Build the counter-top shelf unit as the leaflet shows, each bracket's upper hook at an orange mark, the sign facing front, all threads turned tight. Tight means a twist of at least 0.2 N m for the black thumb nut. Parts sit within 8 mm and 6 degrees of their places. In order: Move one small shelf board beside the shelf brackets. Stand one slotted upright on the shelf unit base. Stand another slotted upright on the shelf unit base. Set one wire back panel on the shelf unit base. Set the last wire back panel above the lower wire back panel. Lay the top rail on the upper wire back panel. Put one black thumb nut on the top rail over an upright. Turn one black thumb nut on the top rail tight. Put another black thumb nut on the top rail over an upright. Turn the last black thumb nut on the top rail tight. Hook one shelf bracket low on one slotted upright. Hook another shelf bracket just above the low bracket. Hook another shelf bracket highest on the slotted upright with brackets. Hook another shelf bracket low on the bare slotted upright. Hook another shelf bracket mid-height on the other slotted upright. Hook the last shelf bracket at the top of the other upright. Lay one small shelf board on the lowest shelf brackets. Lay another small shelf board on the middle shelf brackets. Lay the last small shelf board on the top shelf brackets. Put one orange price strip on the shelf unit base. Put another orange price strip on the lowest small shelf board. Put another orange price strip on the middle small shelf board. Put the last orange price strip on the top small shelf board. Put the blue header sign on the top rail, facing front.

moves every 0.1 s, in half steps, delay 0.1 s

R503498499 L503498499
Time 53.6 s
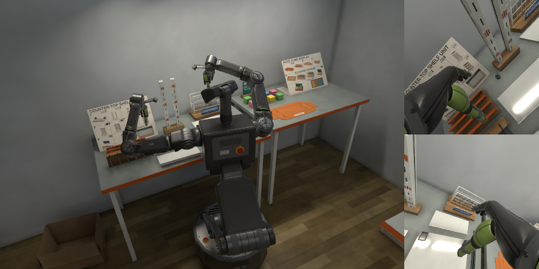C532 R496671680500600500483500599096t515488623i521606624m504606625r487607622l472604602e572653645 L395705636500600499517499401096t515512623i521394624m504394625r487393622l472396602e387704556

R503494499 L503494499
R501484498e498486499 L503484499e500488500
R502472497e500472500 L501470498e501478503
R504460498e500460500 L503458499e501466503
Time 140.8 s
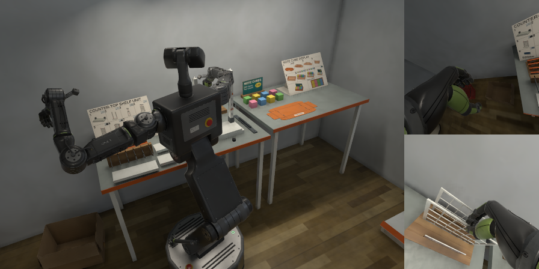C532 R493707746499600502460498592000t515540625i523555625m506555625r490541558l479540552e528647652 L320645526493600504581509442056t515489624i521418625m504417625r487418622l473415609e369642451

R500448498r499501499l500501499
R500438498
R502426498
R503414494r500502499l500501499
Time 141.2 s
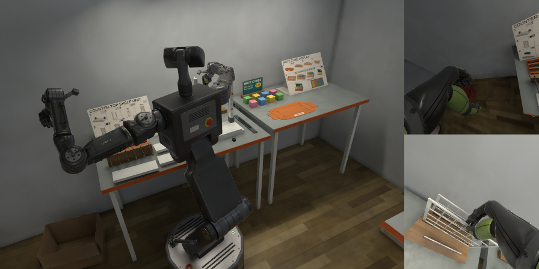C532 R493694746499600502460498592000t515541625i523555626m506555625r490542557l478541551e529641652 L320645526493600504581509442056t515489624i521418625m504417625r487418622l473415609e369642451

R502406486
R506406469
R512408452500500498500e559456476
R514408442500498498500
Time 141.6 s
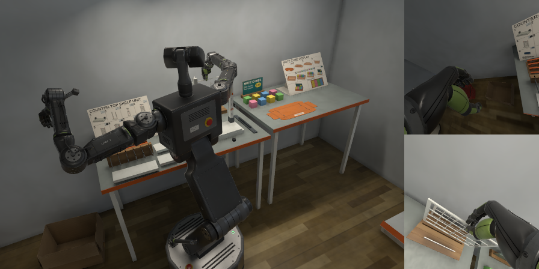C532 R494677742499600502460498592000t515541625i523555626m506555625r490543556l478542550e539633649 L320646526493600504581509442056t515489624i521418625m504417625r487418622l473415609e369642451

R512408440500498498500
R510408442
R510410442500498498500
R510408442499498496500
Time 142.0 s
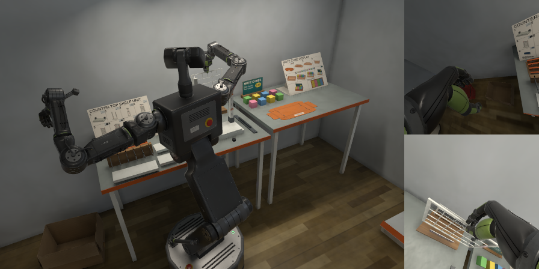C532 R497658729501600503459498591000t515541625i523555626m506555625r490543556l478542550e549628644 L320645526492600504581509442056t515489624i521418625m504417625r487418622l473415609e369642452

R512408442
R512408440
R512408440498498498500e510472486
R510406442497498496500
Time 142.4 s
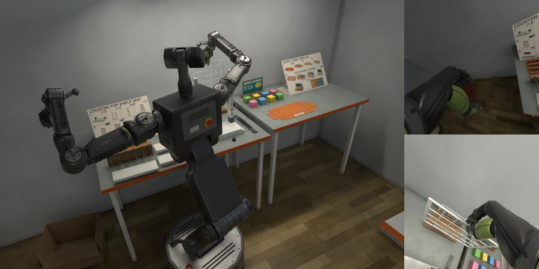C532 R500639717503600503459498591000t515541625i523555626m506555625r490543556l478542550e553623641 L320645526493600504581509442056t515489624i521418625m504417625r487418622l473415609e369642452

R510406442
R510408440500498498500
R512410440499498496500
R512416438
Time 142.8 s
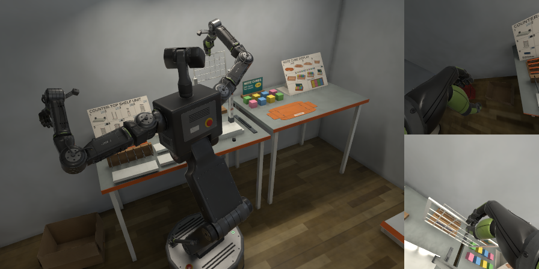C532 R502619705504600503458499591000t515541625i523555626m506555625r490543556l478542550e553617639 L320645526493600504581509442056t515489624i521418625m504417625r487418622l473415609e369642452

R510424438
R508436442500498498500e498468488
R507448449
R504460459
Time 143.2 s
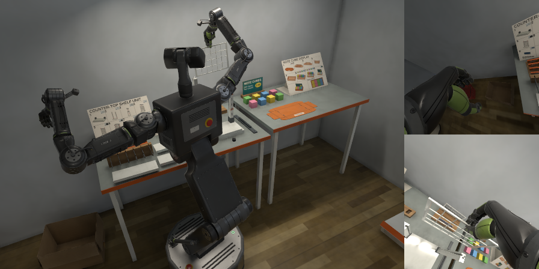C532 R505603691506600503457500590000t515541625i523555626m506555625r490543556l478542550e552611636 L320645526492600504581509442056t515489624i521418625m504417625r487418622l473415609e369642452

R504472471
R503482481500500498500
R503490490
hold
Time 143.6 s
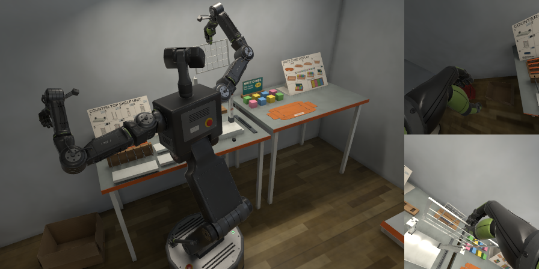C532 R505600686507600503457500590000t515541625i523555626m506555625r490543556l478542550e552609636 L320645526493600504581509442056t515489624i521418625m504417625r487418622l473415609e369642452

hold
hold
hold
hold
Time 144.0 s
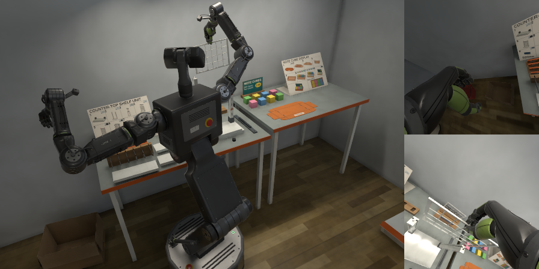C532 R505600686507600503457500590000t515541625i523555626m506555625r490543556l478542550e552609636 L320645526493600504581509442056t515489624i521418625m504417625r487418622l473415609e369642452

hold
hold
hold
hold
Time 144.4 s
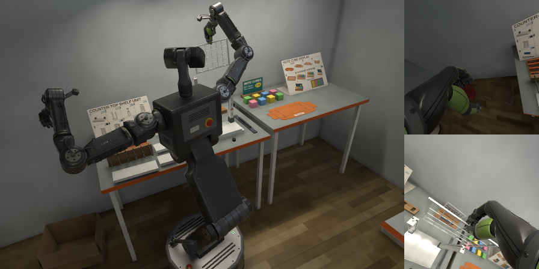C532 R505600686507600503457500590000t515541625i523555626m506555625r490543556l478542550e552609636 L320645526493600504581509442056t515489624i521418625m504417625r487418622l473415609e369642452

E499492
E496468
E492435
E488407
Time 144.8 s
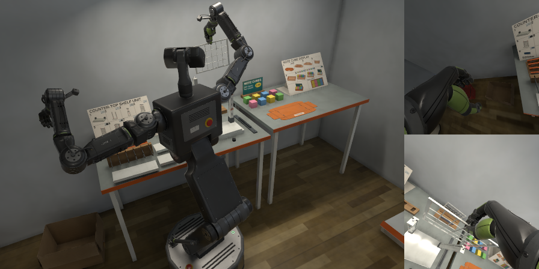C532 R505600686507600503457500590000t515541625i523555626m506555625r490543556l478542550e552609636 L320645526493600504581509442056t515489624i521418625m504417625r487418622l473415609e369642452

E487396
E488407
E492437
hold
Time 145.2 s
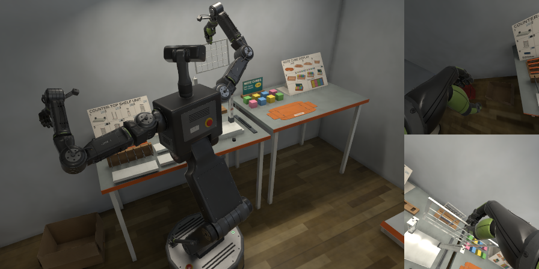C532 R505600686507600503457500590000t515541625i523555626m506555625r490543556l478542550e552609636 L320645526493600504581509442056t515489624i521418625m504417625r487418622l473415609e369642452

hold
hold
hold
hold
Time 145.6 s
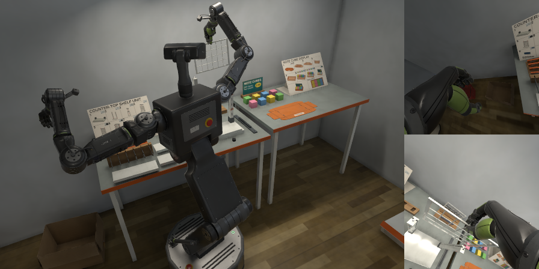C532 R505600686507600503457500590000t515541625i523555626m506555625r490543556l478542550e552609636 L320645526493600504581509442056t515489624i521418625m504417625r487418622l473415609e369642452

hold
R503504493500496500500
R504512489500494500500
R504516489500492500500
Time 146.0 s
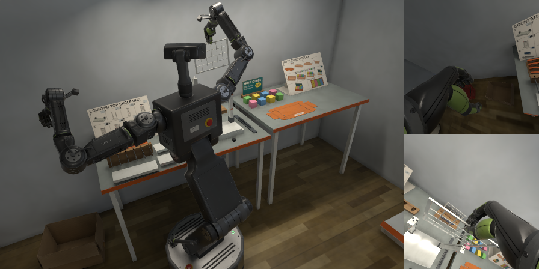C532 R505601686507600503455500589000t515541625i523555626m506555625r490543556l478542550e553611636 L320645526493600504581509442056t515489624i521418625m504417625r487418622l473415609e369642452

R504516489500492500500
R504516491
R502516491
R496510491
